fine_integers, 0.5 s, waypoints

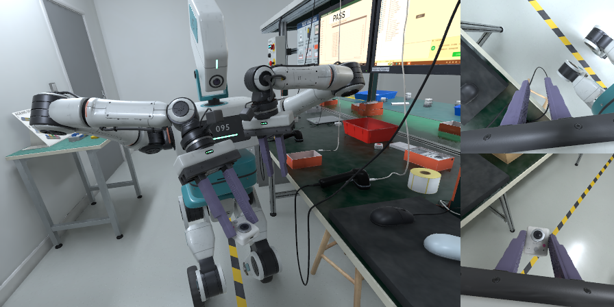R 534 -87 922, 61 22 -76, 33 -94 0, 44. L 352 92 915, 5 13 -99, -72 -68 -13, 30. Base. Camera 886 -191 1207, -90 25 -35, 31 95 -10
53443,-8668,92206,-28022,-4824,-10329,4391,35150,9241,91482,-27574,11835,53,2978,0,0,0

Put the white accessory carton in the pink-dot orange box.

53393,-8657,92266,-28016,-4824,-10355,3425,31985,17727,90689,-29087,12113,-1074,6978,-65,-1,2
